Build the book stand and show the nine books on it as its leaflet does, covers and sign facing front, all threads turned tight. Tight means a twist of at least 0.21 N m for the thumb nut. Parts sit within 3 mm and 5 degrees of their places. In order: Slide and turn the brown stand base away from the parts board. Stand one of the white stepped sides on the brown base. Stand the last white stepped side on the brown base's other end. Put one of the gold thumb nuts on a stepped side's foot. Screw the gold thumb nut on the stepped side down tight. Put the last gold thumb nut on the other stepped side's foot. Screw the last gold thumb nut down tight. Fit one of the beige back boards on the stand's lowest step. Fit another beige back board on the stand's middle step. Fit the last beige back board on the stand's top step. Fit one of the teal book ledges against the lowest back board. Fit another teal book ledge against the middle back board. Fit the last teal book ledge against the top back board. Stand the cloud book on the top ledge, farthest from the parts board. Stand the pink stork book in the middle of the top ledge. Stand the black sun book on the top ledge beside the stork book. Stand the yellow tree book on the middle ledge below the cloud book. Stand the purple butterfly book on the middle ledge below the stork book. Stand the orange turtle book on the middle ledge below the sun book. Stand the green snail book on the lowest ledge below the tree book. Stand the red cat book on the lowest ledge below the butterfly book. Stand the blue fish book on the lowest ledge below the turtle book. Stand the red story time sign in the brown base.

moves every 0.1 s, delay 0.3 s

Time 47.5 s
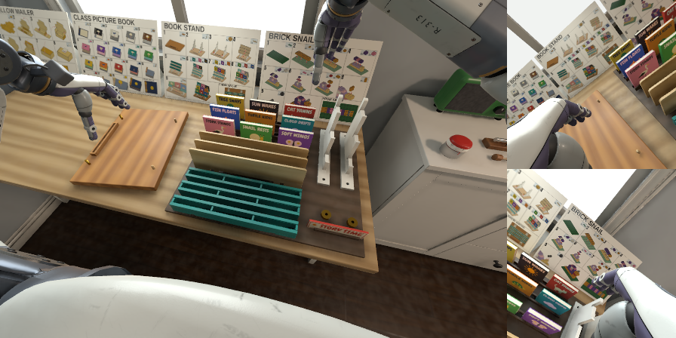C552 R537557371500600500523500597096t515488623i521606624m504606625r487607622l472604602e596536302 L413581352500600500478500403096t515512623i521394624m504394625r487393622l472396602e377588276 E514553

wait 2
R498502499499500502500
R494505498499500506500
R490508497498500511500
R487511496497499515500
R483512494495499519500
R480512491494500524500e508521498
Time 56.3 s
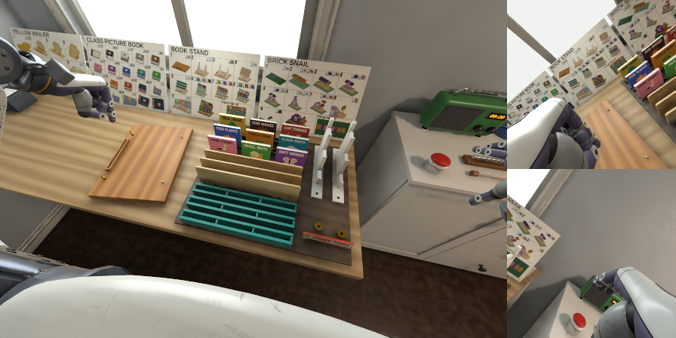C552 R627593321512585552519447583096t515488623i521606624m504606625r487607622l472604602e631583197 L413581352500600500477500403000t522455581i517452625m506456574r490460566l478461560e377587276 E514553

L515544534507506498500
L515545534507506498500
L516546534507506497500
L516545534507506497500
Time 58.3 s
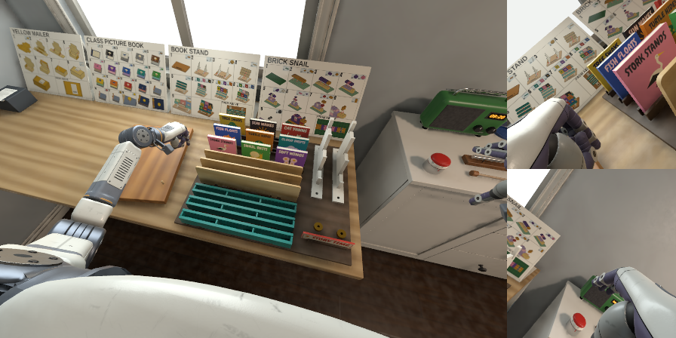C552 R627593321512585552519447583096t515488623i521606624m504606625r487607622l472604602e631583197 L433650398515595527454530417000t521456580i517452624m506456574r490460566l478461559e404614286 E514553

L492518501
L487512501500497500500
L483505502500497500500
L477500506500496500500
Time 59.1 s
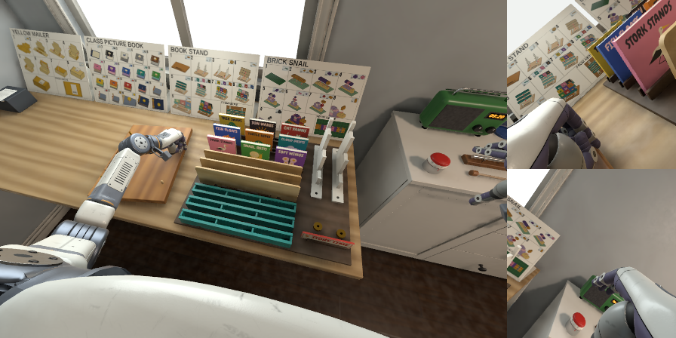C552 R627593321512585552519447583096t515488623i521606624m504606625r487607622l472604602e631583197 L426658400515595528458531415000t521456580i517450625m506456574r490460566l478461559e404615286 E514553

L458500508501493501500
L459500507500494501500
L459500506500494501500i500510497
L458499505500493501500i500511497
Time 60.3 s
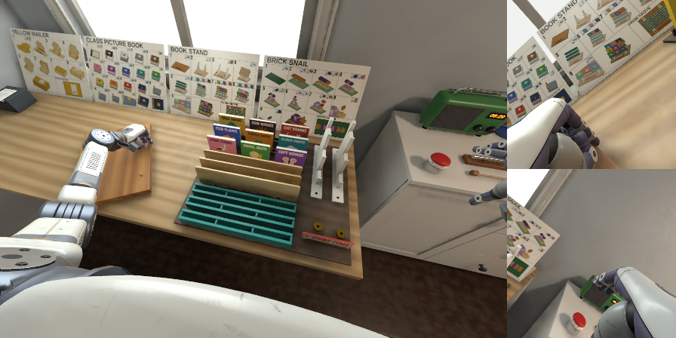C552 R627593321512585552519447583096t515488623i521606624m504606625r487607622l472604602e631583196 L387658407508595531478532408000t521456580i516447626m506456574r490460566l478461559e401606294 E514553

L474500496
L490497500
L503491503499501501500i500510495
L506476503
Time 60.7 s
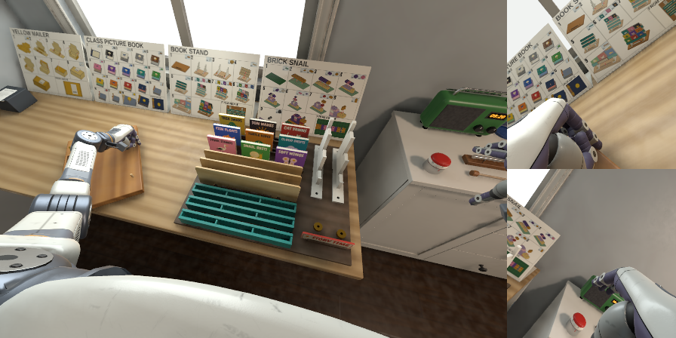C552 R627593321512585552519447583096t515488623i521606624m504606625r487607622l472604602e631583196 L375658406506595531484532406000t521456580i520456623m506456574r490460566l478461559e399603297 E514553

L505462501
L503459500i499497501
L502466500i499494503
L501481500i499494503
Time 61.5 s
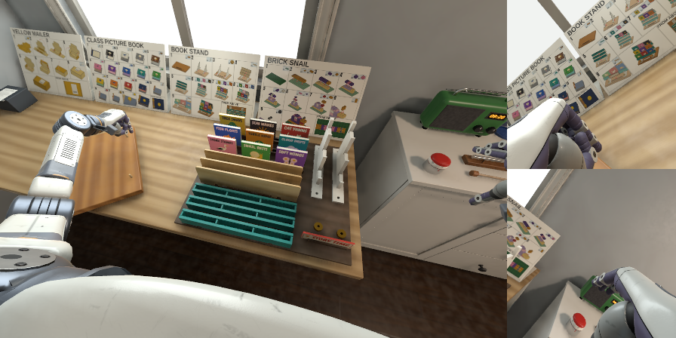C552 R627593321512585552519447583096t515488623i521606624m504606625r487607622l472604602e631583197 L376641407505595530483531406000t521457580i518456623m506456574r490460566l478461559e393599294 E514553

hold
L497491497500498500500i499498501
L493482492500494500500
L487482483500488500500
L483491475500483500500
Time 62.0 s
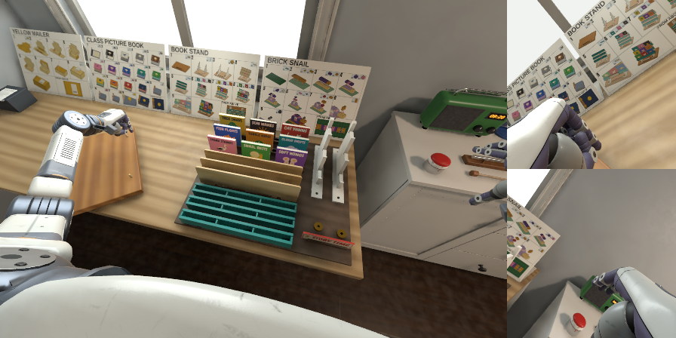C552 R627593321512585552519447583096t515488623i521606624m504606625r487607622l472604602e631583197 L376641407506595530483531406000t521456580i518454624m506456574r490460566l478461559e393599293 E514553

L481499472500481500500
L480502473500480500500
L480505473500480499500e501515472
L480505473500480499500
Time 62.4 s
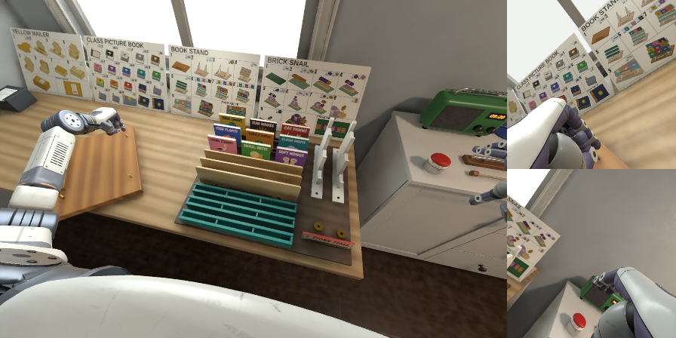C552 R627593321512585552519447583096t515488623i521606624m504606625r487607622l472604602e631583197 L371635401501595531497531405000t521456580i517452624m506456574r490460566l478461559e388599284 E514553

L479505471500479500500
L478504472500479500500
L478504472500479500500
L479504472499479500500
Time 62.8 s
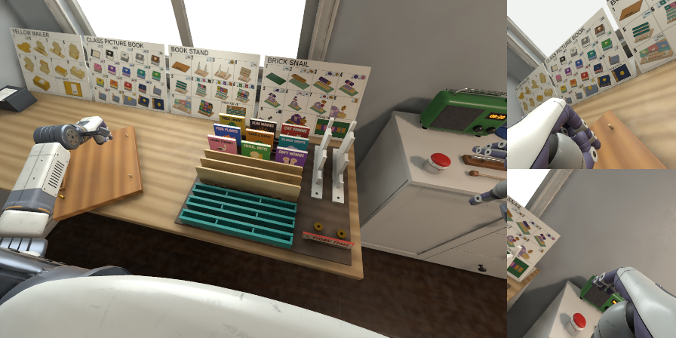C552 R627593321512585552519447583096t515488623i521606624m504606625r487607622l472604602e631583196 L363636390493595530523531408000t521456580i517452624m506456574r490460566l478461559e387604272 E514553

L480505472499479500500
L479505472499479500500
L479505473500480500500
L479505473499479500500
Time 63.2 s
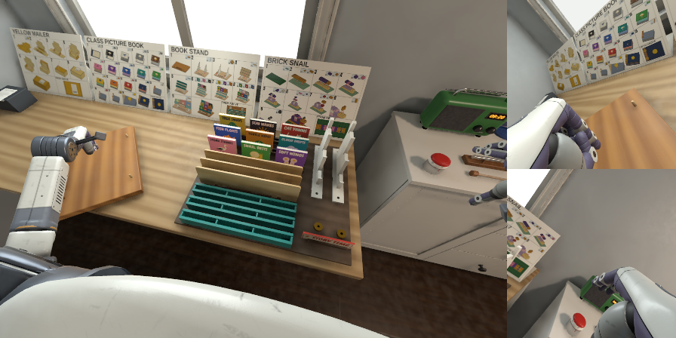C552 R627593321512585552519447583096t515488623i521606624m504606625r487607622l472604602e631583197 L354637378485595528548531418000t521456580i517452624m506456574r490460566l478461559e392612265 E514553

L480506473499479500500
L480504474499480500500
L480505474499480500500
L479504474499479500500
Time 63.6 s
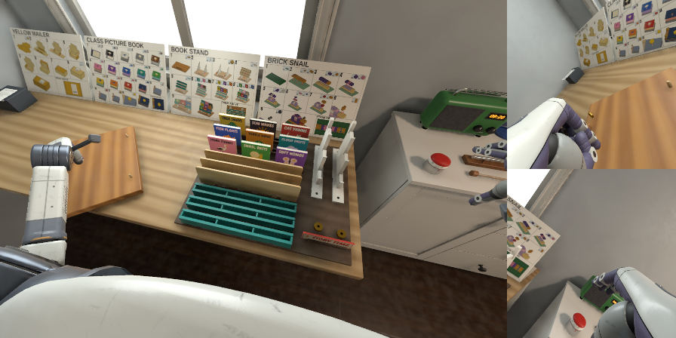C552 R627593321512585552519447583096t515488623i521606624m504606625r487607622l472604602e631583197 L346639366478595522570531435000t521456580i517452624m506456574r490460566l478461559e398618262 E514553

L479505473500479500500
L479504473500479501500
L479505473499480500500
L479505473499480500500e501500506
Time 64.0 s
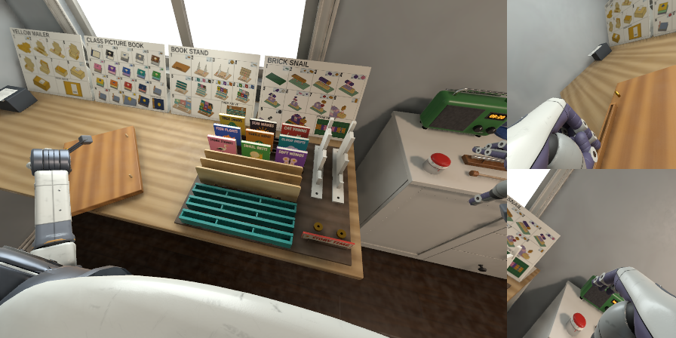C552 R627593321512585552519447583096t515488623i521606624m504606625r487607622l472604602e631583197 L337641355473595515585531457000t521456580i517452624m506456574r490460566l478461559e403621263 E514553

L479508474499480500500e500499505
L480512476500481501500
L485518482500486500500
L492521489499492500500
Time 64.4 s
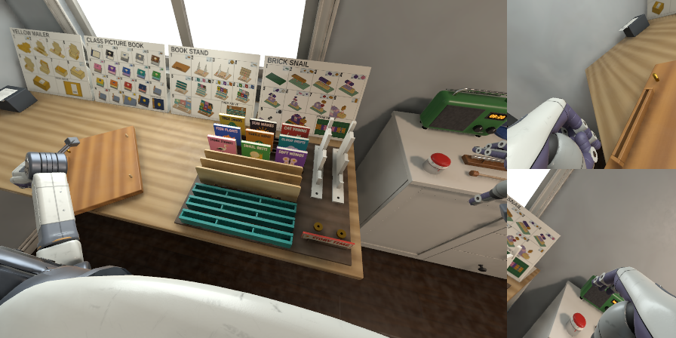C552 R627593321512585552519447583096t515488623i521606624m504606625r487607622l472604602e631583197 L329643344470595506594530483000t521456580i517452624m506456574r490460566l478461559e406622265 E514553

L497514495499496500500
L499506499
hold
hold
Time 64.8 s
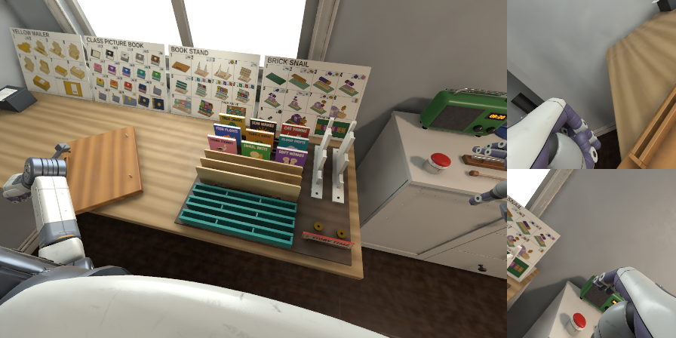C552 R627593321512585552519447583096t515488623i521606624m504606625r487607622l472604602e631583197 L323649336469595500595531502000t521456580i517452624m506456574r490460566l478461559e406622266 E514553

hold
L502509500500501500500
L504517501
L507521501500501500500
L510517503500501500500
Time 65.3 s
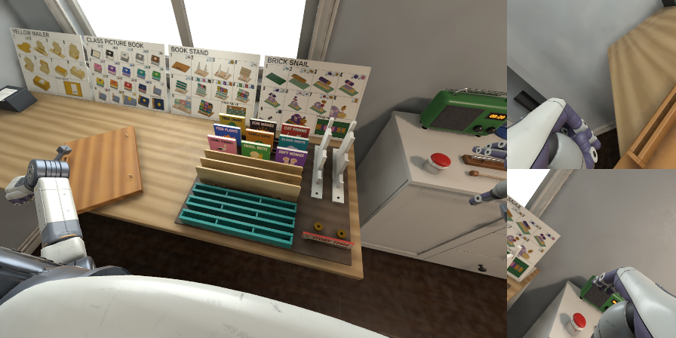C552 R627593321512585552519447583096t515488623i521606624m504606625r487607622l472604602e631583197 L323650336469595499595531503000t521456580i517452624m506456574r490460566l478461559e407622267 E514553

L513511503500502500500
L517505504500503500500
L525504502500503500500t501501501
L533505501500504500500
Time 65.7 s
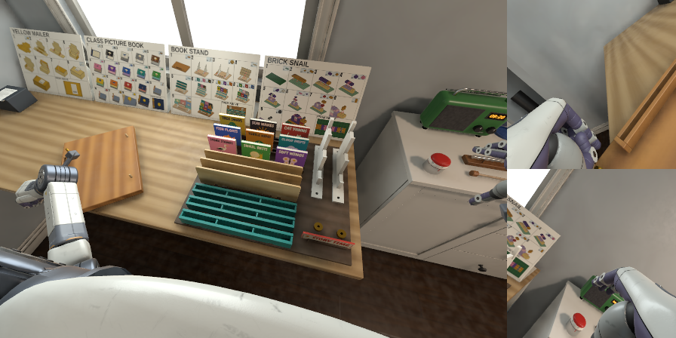C552 R627593321512585552519447583096t515488623i521606624m504606625r487607622l472604602e631583197 L325657336469595500595531502000t521456580i517452624m506456574r490460566l478461559e409624266 E514553

L538507501499504500500
L536506500499504500500t500502501i501507498e515509485
L538505499499504499500t500501500i502515497e515508485
L538506499499505498500i503516496
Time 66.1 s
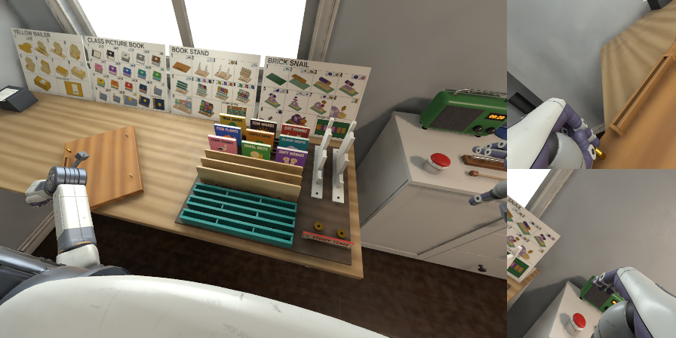C552 R627593322512585552519447583096t515488623i521606624m504606625r487607622l472604602e631583197 L333657337469595502595531498000t521455580i516442627m506456574r490460566l478461559e413627264 E514553

L537506500499505498500i503519495
L537506501499505499500i503521495
L538506503500506499500i504522494
L539506505500507498500i504525493
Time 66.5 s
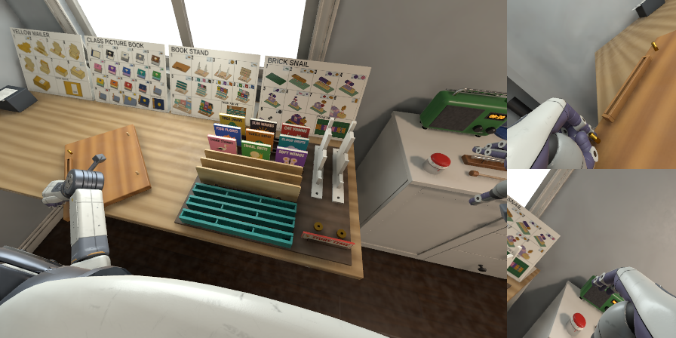C552 R627592322512585552519447583096t515488623i521606624m504606625r487607622l472604602e632583197 L346657337468595503594532493000t521456580i515436628m506456574r490460566l478461559e419630258 E514553

L543505508500508498500i505528492
L546505512499508499500i506534491e513503492
L549505516499509499500i506540490e505501491
L539507509498508500500i499530489e496499489
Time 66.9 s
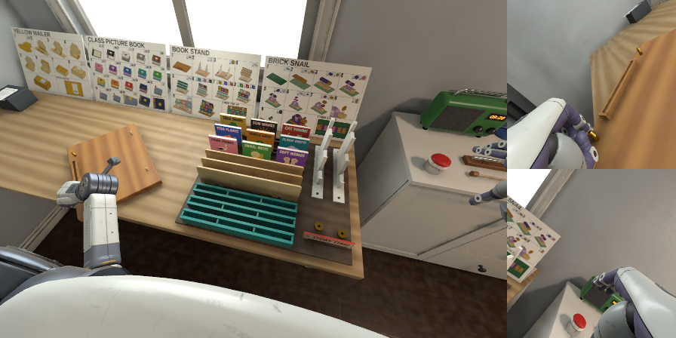C552 R627592322512585552519447583096t515488623i521606624m504606625r487607622l472604602e632583197 L357657337468595505594532487000t521456580i514430629m506456574r490460566l478461559e426632254 E514553

L526509505498507498500i498519490e495499491
L516509501498505498500t500499500i502517491e499500495
L507506496498501498500i503513493
L500500492498498499500i503510495
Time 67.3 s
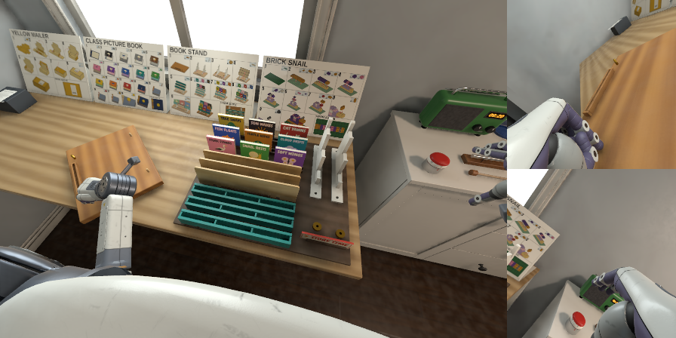C552 R626594321512585552519447583096t515488623i521606624m504606625r487607622l472604602e630583196 L371656341468594509592533478000t521457580i520457623m506456574r490460566l478461559e425632250 E514553

L497485491i502509495
L496467494e500500505
L497460497i499497501
L499465499i499494503
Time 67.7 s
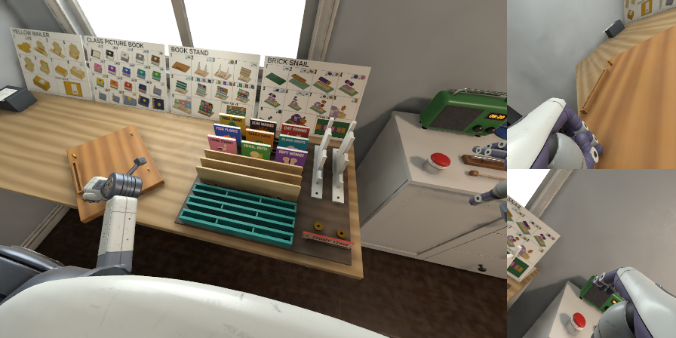C552 R627593321512585552519447583096t515488623i521606624m504606625r487607622l472604602e631583197 L375656340470595509592532476000t521457581i519463620m506456574r490460566l478461559e427632248 E514553

L500480500500499500500i499493503
L500492500i499496502
Li499495502
Li499496502
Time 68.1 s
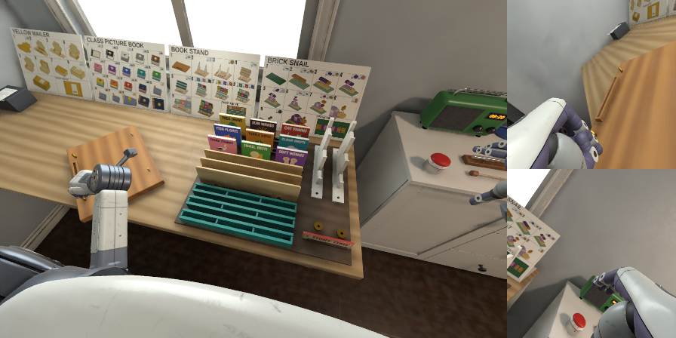C552 R627592321512585552519447583096t515488623i521606624m504606625r487607622l472604602e632583197 L374643339470595508592531476000t521456580i519460621m506456574r490460566l478461559e426632251 E514553

hold
L499496499
L496488497500499500500
L488486489500496500500i500499500
